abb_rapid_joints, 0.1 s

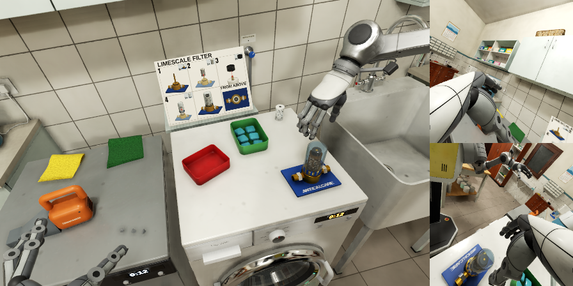R joints 116 41 -113 79 -13 63 93, 570 37 229, 0 0 -100, -45 89 0, 87, tips 10 -1 134, 25 102 136, 6 104 135, -11 104 131. L joints -46 38 93 137 -106 49 -106, 258 570 339, 96 -7 -28, -18 -89 -41, 104, tips 9 10 133, 25 -112 135, 6 -113 135, -11 -113 131. Torso joints 639. Base. Camera 69 350 663, 75 -1 -66, -10 -99 -10
T_ROB_R: MoveAbsJ [116.1,41.3,-113.5,79.3,-12.8,63.3,92.9], vmax, fine, tool0;
T_ROB_R: g_MoveTo 87.2;
T_ROB_R: Set_thumb [10.2,-0.7,133.8];
T_ROB_R: Set_index [24.6,101.7,136.2];
T_ROB_R: Set_middle [6.4,103.7,135.3];
T_ROB_R: Set_ring [-11.3,103.9,131.3];
T_ROB_L: MoveAbsJ [-46.1,38.2,93.4,137.4,-105.7,49.4,-106.2], vmax, fine, tool0;
T_ROB_L: g_MoveTo 103.7;
T_ROB_L: Set_thumb [8.8,9.9,133.1];
T_ROB_L: Set_index [24.9,-112.5,134.8];
T_ROB_L: Set_middle [6.5,-112.5,135.3];
T_ROB_L: Set_ring [-11.4,-113.2,131.3];
Set_torso [638.9];
Set_base [0.0,0.0,0.0];

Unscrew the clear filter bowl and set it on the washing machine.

T_ROB_R: MoveAbsJ [113.9,40.9,-113.7,80.8,-14.0,60.4,92.2], vmax, fine, tool0;
T_ROB_R: g_MoveTo 79.4;
T_ROB_R: Set_thumb [11.2,3.3,133.8];
T_ROB_R: Set_index [24.7,100.7,135.0];
T_ROB_R: Set_middle [6.4,98.7,135.3];
T_ROB_R: Set_ring [-11.3,98.9,131.3];
T_ROB_L: MoveAbsJ [-46.1,38.1,93.4,137.3,-105.7,49.4,-106.4], vmax, fine, tool0;
Set_base [-0.1,0.0,0.0];
